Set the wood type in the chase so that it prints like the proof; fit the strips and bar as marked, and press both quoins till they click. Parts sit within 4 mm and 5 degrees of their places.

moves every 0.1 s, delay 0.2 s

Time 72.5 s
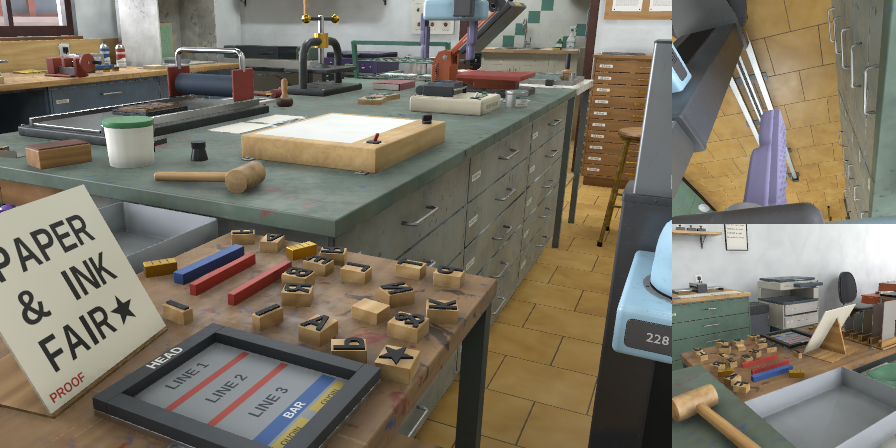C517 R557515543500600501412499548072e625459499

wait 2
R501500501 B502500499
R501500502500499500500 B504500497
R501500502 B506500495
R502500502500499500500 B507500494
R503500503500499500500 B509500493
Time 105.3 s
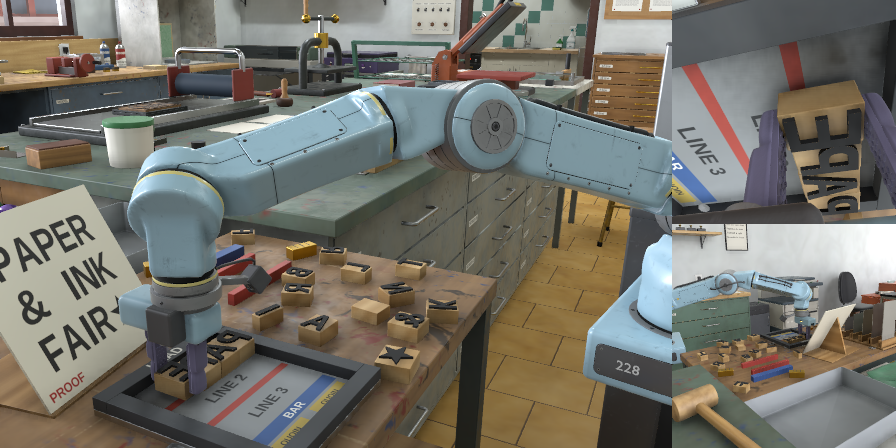C517 R463591400500600500412499547041e537528432

R500501501500500500510
hold
R500501500
hold
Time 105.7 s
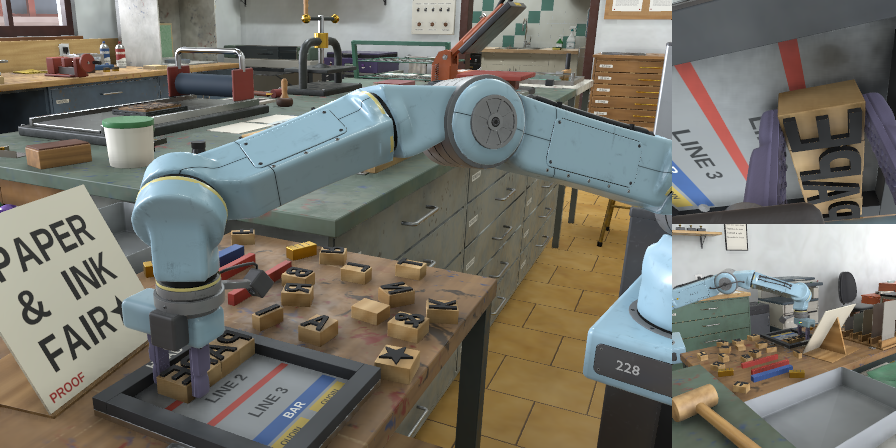C517 R464592401499600500412499547046e537527433

hold
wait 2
R498500501500499500494
hold
hold
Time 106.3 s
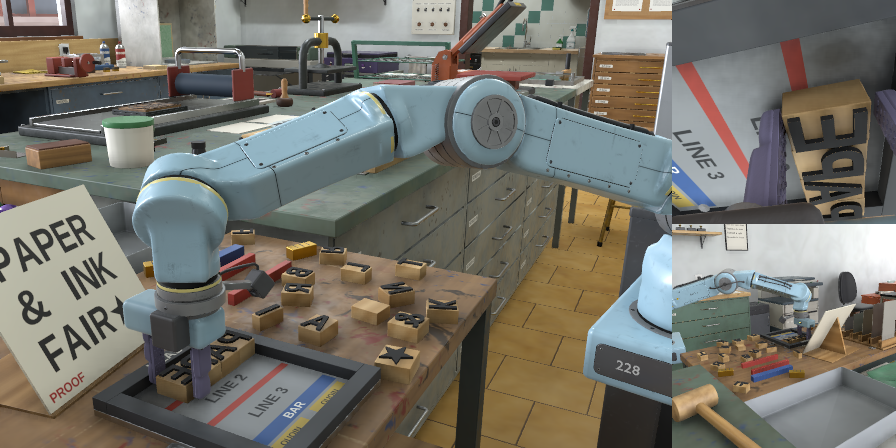C517 R464592401500600500412500547050e537527433

R500498499
R501492499
R501485501500502500500
R502478506501507500500
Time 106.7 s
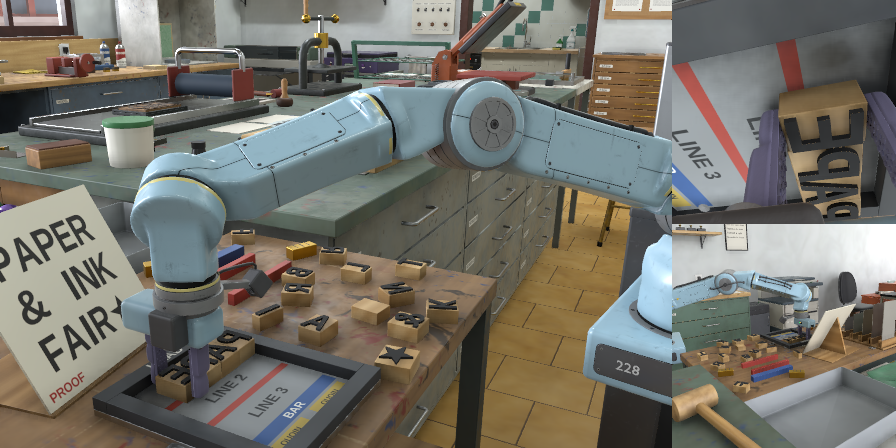C517 R463591401500600500412500547044e537527433

R503476512502515499509
R506483523504528497500
R508493533505540495500
R509499539504547493500
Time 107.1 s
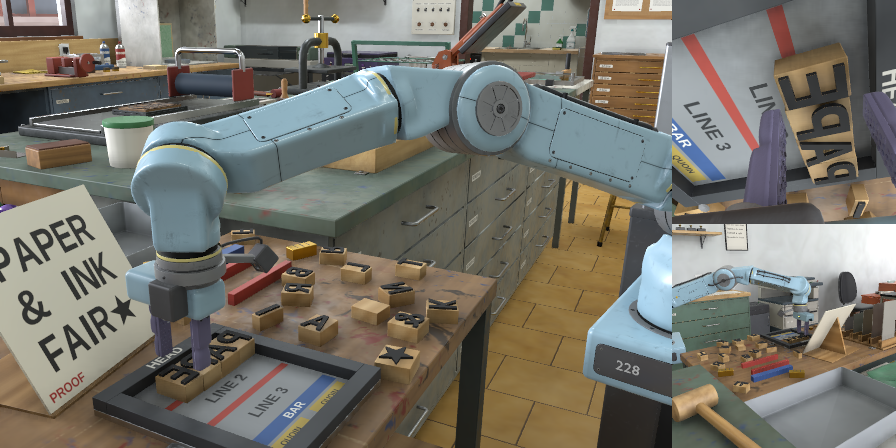C517 R464583403500600501417499557046e539522434

R510500542503550493500
R511500542503551492500
R511499542501551491500
R510500542499552492500
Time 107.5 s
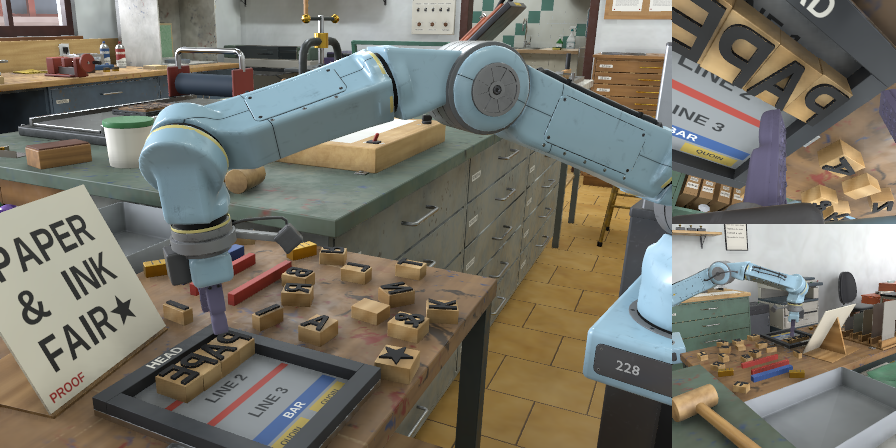C517 R468581419511599503470500596053e539516440

R510500543498551492500
R511500541497551493500e505481532
R510500541495551494500e509478532
R510498542494551495500
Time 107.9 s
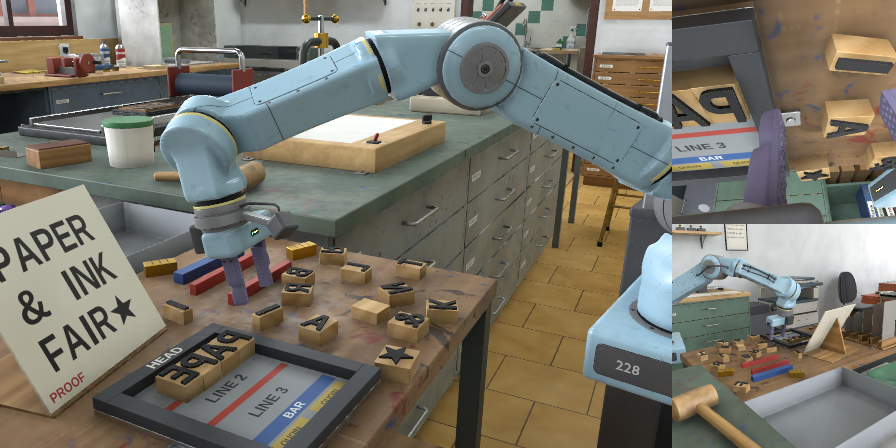C517 R472581438520597489546500589053e540510450

R510499541493550496500
R509500538493546497500
R508500533494539498500
R506502522496528499500
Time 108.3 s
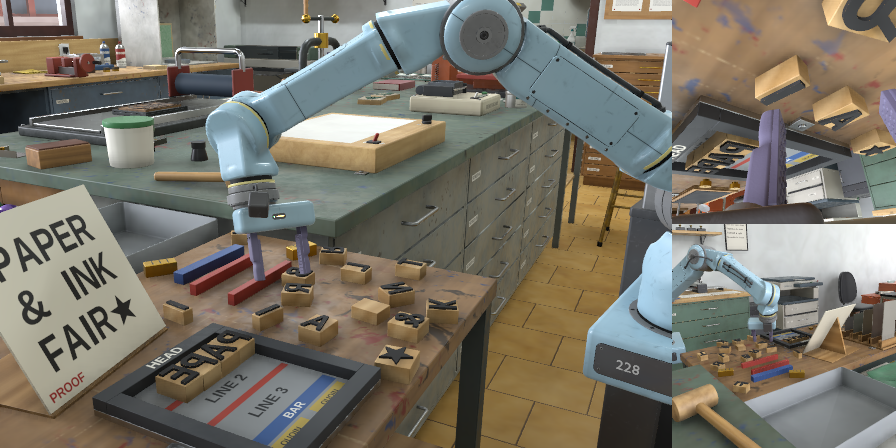C517 R477581455511594468595500532053e545500463

R504503513498516500500
R501503506500507500500
R500501502500502500500
hold
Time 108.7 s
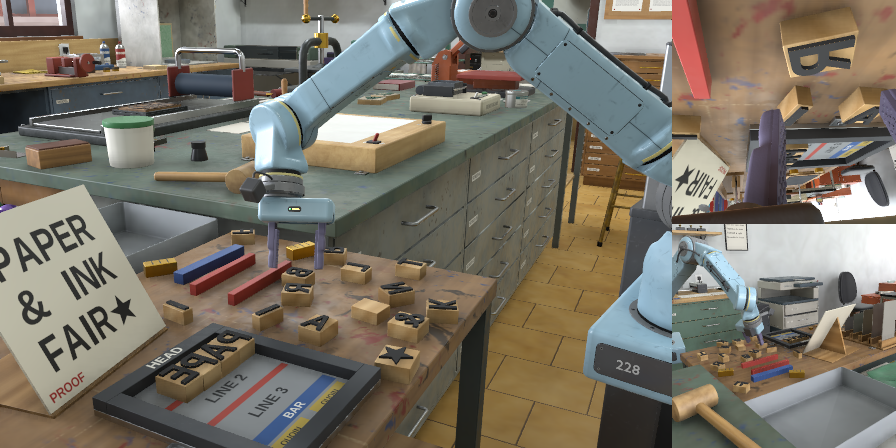C517 R479582466496591460599500489053e549495468

hold
R501504499500499500497
R501508499
R502515499500499500500
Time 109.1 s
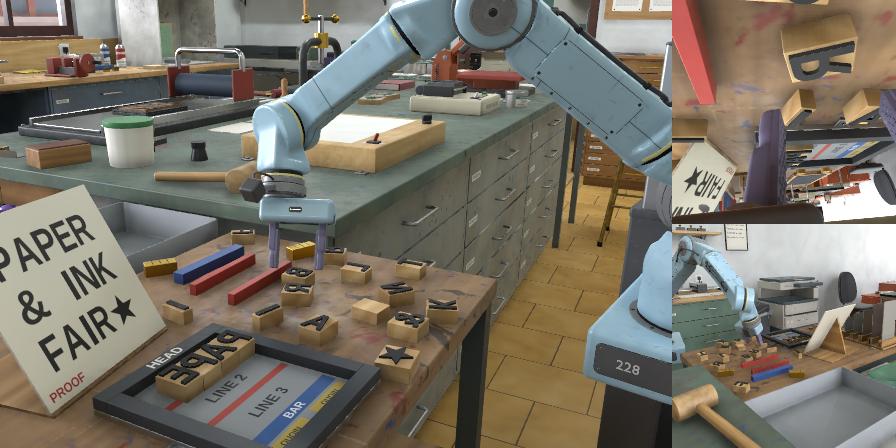C517 R479582466495591460599500487053e549495468

R502519499
R501519499500499500500
R501515500
R502510500
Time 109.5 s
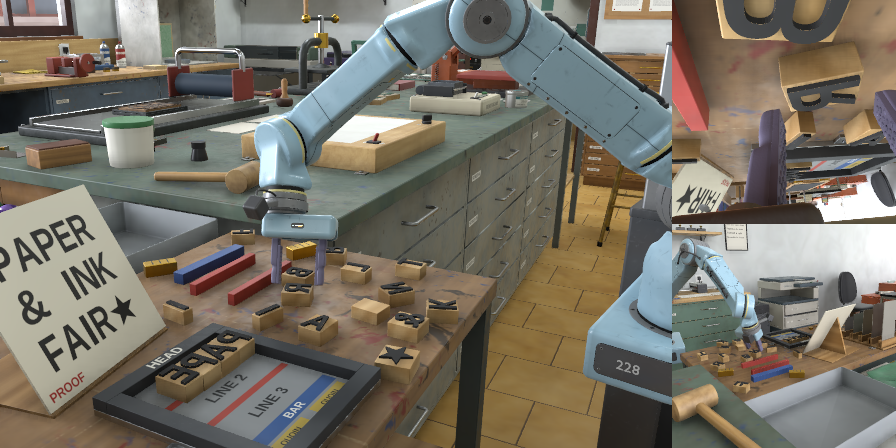C517 R480589466496591459599500488050e547497468

R502505500500500500486
hold
R501501500
hold
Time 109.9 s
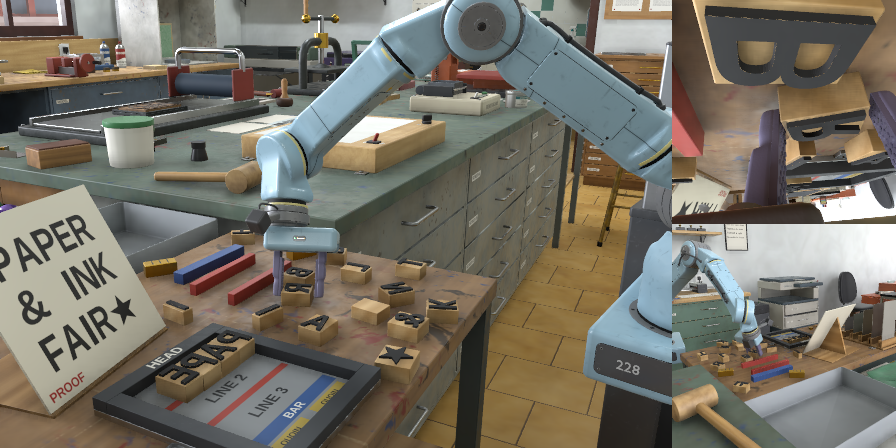C517 R481593466496591459599500489043e546499468

hold
R500500500500500500493
R500499500500500500504
R500493500
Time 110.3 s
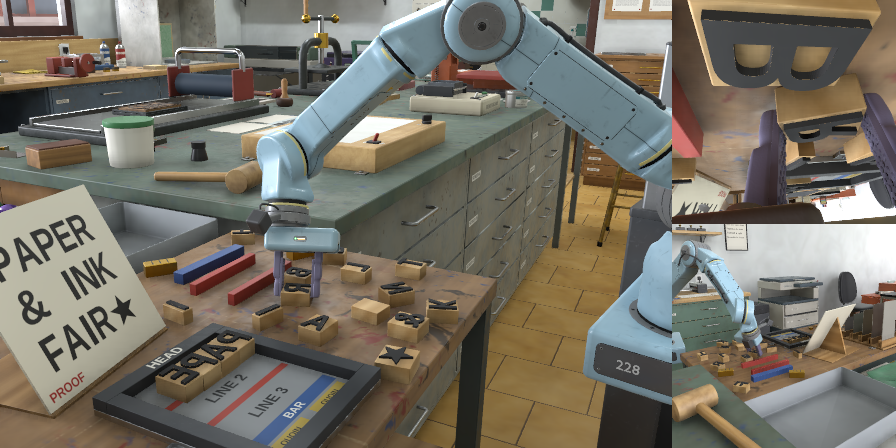C517 R481593466496591459599500489041e546499468

R499485499
R496476493500501500500
R492474484500503500500
R485481467501505500500
